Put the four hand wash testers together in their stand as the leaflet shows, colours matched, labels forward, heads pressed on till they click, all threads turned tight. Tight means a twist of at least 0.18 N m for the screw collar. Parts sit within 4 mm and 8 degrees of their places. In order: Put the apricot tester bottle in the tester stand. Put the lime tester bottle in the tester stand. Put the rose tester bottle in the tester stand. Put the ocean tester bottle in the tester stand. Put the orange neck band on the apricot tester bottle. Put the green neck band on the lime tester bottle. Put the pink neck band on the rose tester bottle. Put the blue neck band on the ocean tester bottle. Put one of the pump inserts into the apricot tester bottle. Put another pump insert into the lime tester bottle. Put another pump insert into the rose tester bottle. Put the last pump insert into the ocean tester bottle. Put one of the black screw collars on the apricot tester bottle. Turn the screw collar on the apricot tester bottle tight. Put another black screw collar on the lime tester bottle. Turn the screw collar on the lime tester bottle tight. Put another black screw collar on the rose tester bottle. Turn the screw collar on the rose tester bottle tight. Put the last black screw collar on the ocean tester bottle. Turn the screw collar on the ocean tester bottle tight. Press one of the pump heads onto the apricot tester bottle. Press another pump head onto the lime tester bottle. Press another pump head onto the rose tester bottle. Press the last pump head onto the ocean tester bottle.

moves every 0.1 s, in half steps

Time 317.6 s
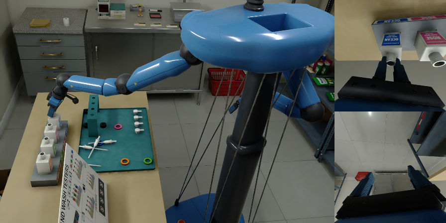C536 R617760627478585547410500457094e668690532 L363757590459591505486500401023e463692568

hold
hold
L500498500
hold
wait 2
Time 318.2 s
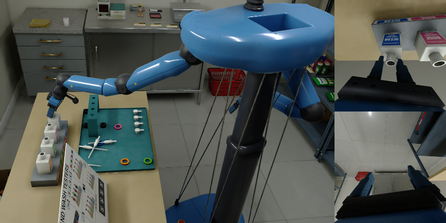C536 R617760627478585547410500457094e668690532 L363757590459591505486500401037e463692568

L500488500500500500525
L500478498
L502472498
L504472497500498500500
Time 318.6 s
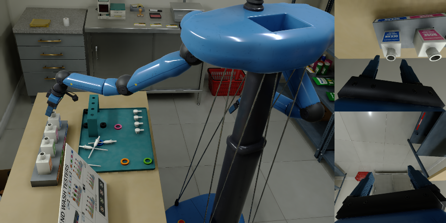C536 R617760627478585547410500457094e668690532 L363753590459591505486500401058e464693568

L509480494502494498500
L515488491502492498500
L518494488502490498500
L522500486504488497500
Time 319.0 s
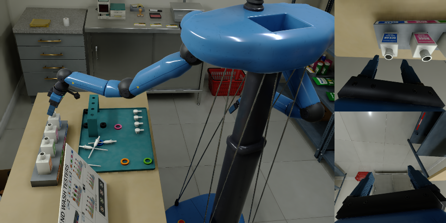C536 R617760627478585547410500457094e668690532 L367750588461592504493501400062e467696567

L525504483504486497500
L529510480504484497500
L538512475504478497500
L551516468505470495500
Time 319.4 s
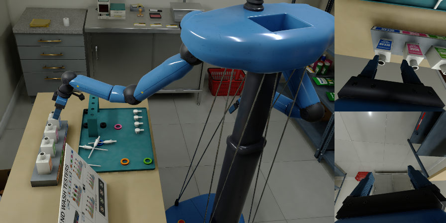C536 R617759627478585547410500457094e668690532 L373752584462592502506504400062e473703564

L567518455505458495500
L582518440506448497500
L593520434506440497500
L601520430506434497500
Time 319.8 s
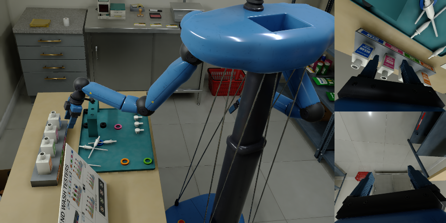C536 R617760627478585547410500457094e668690532 L393756569466594490549509413062e488715560

L605520432503432495500
L606522435503432495500
L609522441505432495500
L614522444505432493500
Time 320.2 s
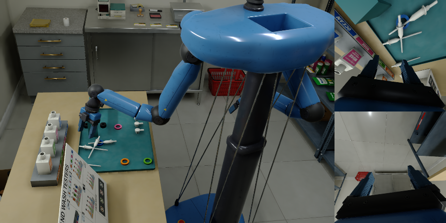C536 R617760627478585547410500457094e668690532 L417761555477595480586509449062e505723555

L616522448504432491500
L617524454507434493500
L618522458507434493500
L619520461506434491500
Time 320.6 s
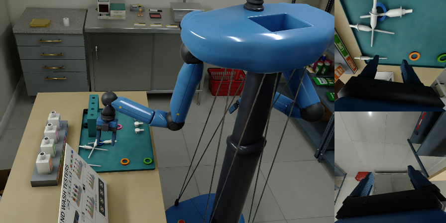C536 R617760627478585547410500457094e668690532 L440765546492597477599506492062e522728551

L610518469505440493500
L595520476505446493500
L572528482503458495500
L547536489501474496500
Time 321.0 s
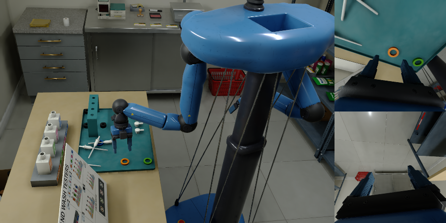C536 R617760627478585547410500457094e668690532 L463771540506598480594502535062e537728550

L523534494502488498500
L507526497
L502514498
L500506498
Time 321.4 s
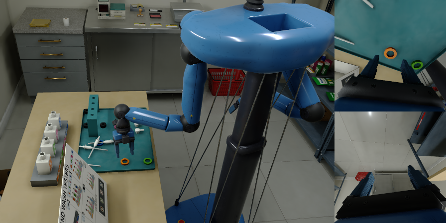C536 R617759627478585547410500457094e668690532 L465776539507598481593501538062e540728550

hold
L500500500
hold
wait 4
L498500500
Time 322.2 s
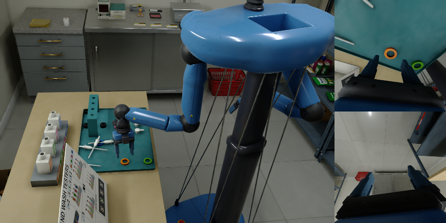C536 R617760627478585547410500457094e668690532 L464776539507598481593501537062e540728550

hold
L500500500
hold
L500502500
L502512498
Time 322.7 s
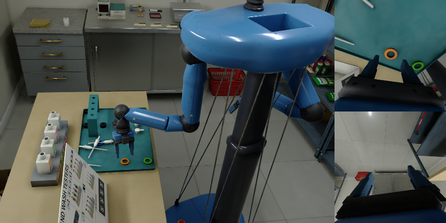C536 R617760627478585547410500457094e668690532 L464777539507598481593501537062e540728550

L502524498500500498500
L502530498
L499532496
L501528496498500500500
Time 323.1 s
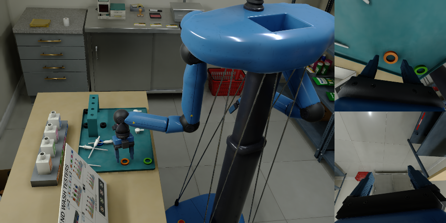C536 R617760627478585547410500457094e668690532 L464783539508598481593500538062e540728550

L502520498
L502514500
L500508500
L500504500
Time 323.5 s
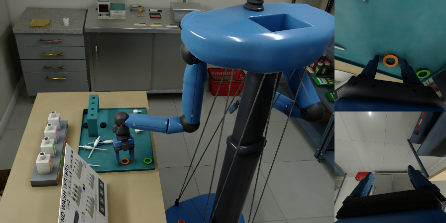C536 R617760627478585547410500457094e668690532 L465786538508598480593500538062e540728550

hold
hold
L500500500500498500460
L500502500500498500460
L500502498500500500460
